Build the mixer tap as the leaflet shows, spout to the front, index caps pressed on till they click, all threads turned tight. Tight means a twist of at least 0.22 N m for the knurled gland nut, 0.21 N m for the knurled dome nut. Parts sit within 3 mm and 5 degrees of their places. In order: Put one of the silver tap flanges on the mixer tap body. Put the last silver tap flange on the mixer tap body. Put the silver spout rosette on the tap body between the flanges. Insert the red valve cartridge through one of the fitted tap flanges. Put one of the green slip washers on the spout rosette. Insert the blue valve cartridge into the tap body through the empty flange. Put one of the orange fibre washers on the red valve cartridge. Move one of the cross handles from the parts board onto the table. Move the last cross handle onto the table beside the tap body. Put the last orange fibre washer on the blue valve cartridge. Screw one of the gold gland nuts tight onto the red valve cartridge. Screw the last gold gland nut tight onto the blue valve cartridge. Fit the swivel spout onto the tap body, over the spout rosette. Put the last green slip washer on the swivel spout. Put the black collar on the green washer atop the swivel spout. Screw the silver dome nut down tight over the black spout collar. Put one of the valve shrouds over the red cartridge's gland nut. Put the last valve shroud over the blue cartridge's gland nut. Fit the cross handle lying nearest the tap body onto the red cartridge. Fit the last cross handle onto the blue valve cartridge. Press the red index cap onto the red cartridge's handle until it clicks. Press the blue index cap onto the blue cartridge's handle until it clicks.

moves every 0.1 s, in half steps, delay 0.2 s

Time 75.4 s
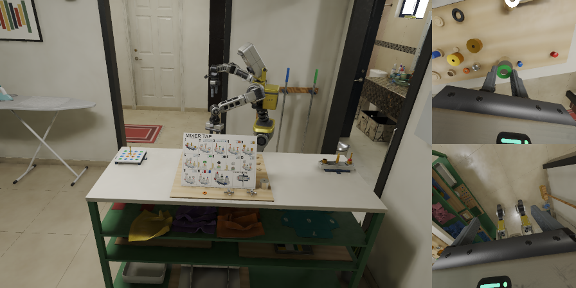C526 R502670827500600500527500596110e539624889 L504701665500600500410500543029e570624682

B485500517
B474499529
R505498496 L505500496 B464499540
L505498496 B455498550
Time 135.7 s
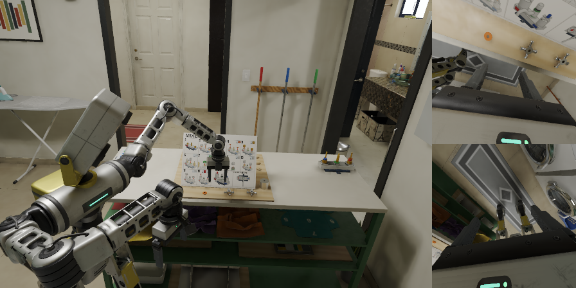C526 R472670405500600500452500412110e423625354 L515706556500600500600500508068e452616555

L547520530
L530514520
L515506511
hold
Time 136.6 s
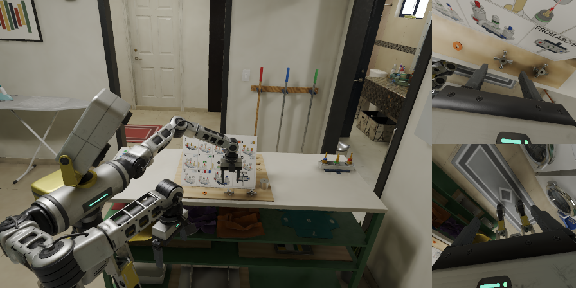C526 R472670405500600500452500412110e423625354 L526711564500600500600500508068e459630556

L498500501
hold
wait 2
L497522500
L496544501
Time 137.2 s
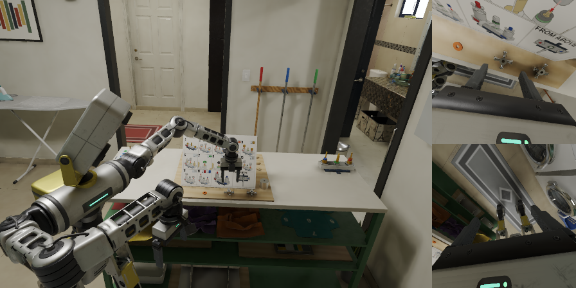C526 R472670405500600500452500412110e423625354 L526711564500600500600500508068e459630556

L496566501
L497576500
L500566500
L501546502
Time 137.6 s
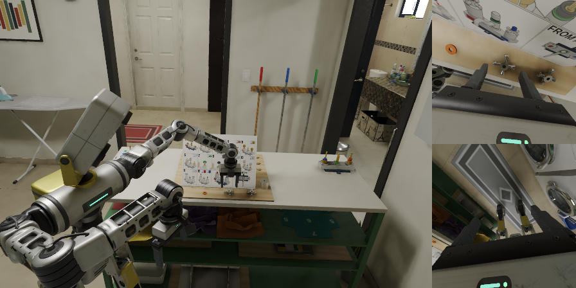C526 R472670405500600500452500412110e423625354 L525724564500600500600500508068e460638557

L500524500
hold
hold
hold
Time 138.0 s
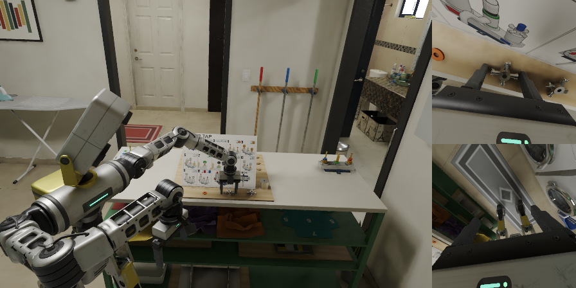C526 R472670405500600500452500412110e423625354 L525730564500600500600500508068e460644558

L500500500500500500481
hold
hold
hold
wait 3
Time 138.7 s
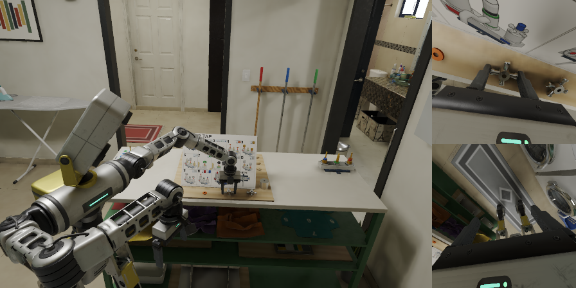C526 R472670405500600500452500412110e423625354 L525730564500600500600500508055e460644558

L500500500500500500492
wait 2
L500480500e502474496
L503460498e502458493
L515444487500504500500
L524444475
L530460473500504500500
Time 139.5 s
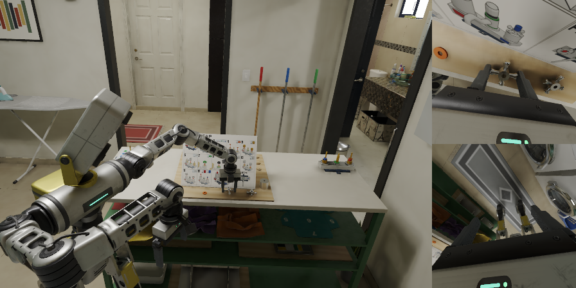C526 R472670405500600500452500412110e423625354 L526723563500600500600500507055e460638557

L527482475500504500500e512526496
L515496487
hold
L503498498
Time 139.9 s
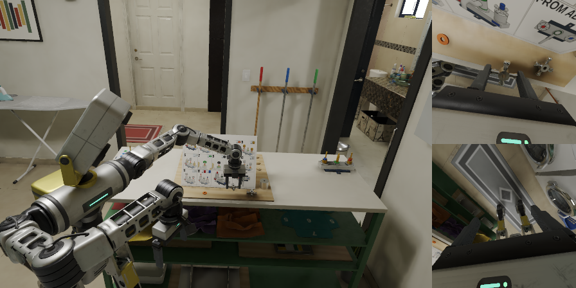C526 R472670405500600500452500412110e423625354 L531717558500600500600500504055e462641556

hold
hold
hold
B502500502
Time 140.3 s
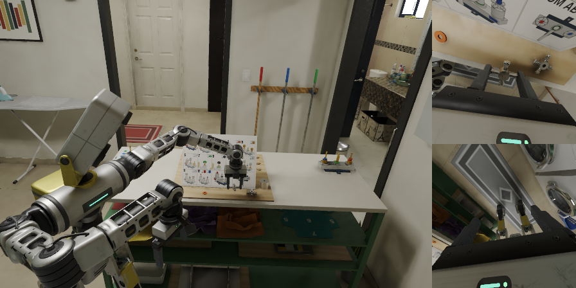C526 R473670405500600500452500412110e423625354 L532717558500600500600500504055e462641556

B508500504
B515500508
B523500511
B530500514
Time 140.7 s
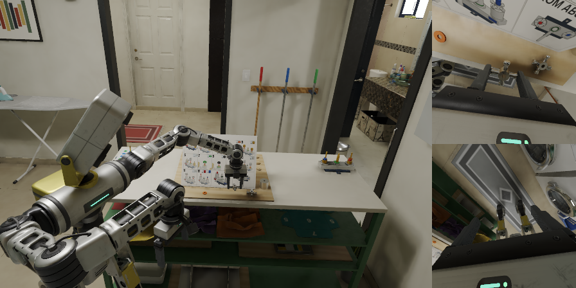C526 R477670405500600500453500412110e427625353 L534717558500600500600499506055e464641556

B536501518
B541501521
L500500503 B547501524
B552501526
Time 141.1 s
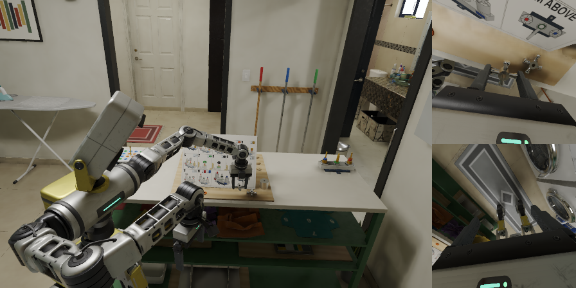C526 R492670403500600500458500409110e446625348 L541717559500600500599500511055e472641553

B557502528
R501500502 B561502530
B564502532
B567502534
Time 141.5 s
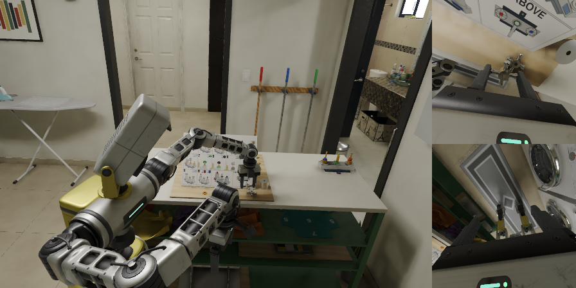C526 R521670402500600500467500406110e476625343 L555717562500600500598500521055e485641549

B569502535
B571502535
B571502535
B571502536
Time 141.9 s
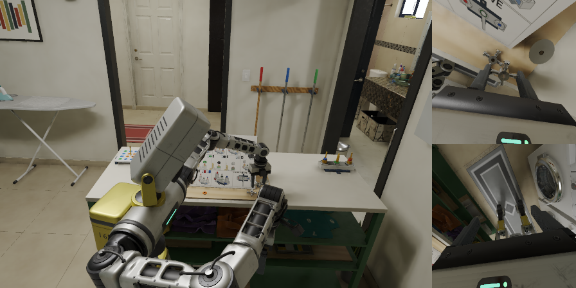C526 R554670404500600500477500403110e515625341 L570717566500600500595500531055e501641546

B571503536
B570503535
B568502534
B565502533
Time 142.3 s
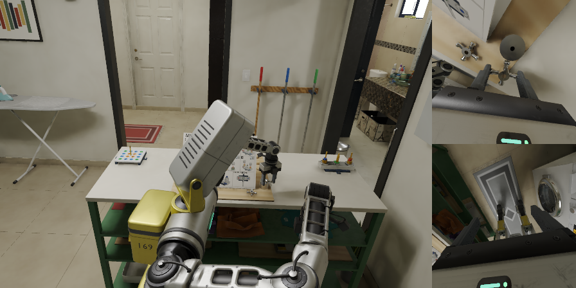C526 R586670409500600500488500401110e554625343 L584717573500600500591500541055e518641546

B562502531
B558501529
B554501527
B549501524
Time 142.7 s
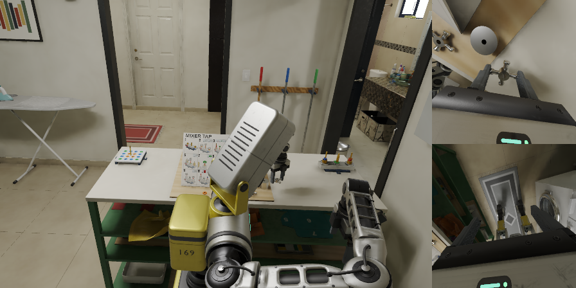C526 R610670416500600500496500400110e589625347 L595717579500600500588500548055e534641546

B543501521
B537501519
R499500498 L500500497 B532500516
B525500512
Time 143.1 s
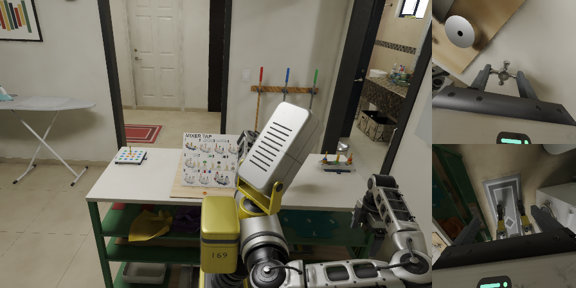C526 R631670423500600500503500400110e613625353 L604717584500600500584500555055e544641547

L500498500 B518500509
B511500506
hold
hold
